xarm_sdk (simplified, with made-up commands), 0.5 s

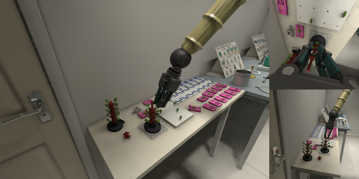R 762 62 145, 20 30 -93, -97 16 -15, 19. Camera 400 473 506, 72 -52 -46, -61 -79 -7
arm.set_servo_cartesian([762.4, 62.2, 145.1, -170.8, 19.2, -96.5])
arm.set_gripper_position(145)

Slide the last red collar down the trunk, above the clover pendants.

arm.set_servo_cartesian([761.7, 61.9, 145.3, -170.6, 18.8, -96.4])
arm.set_gripper_position(230)
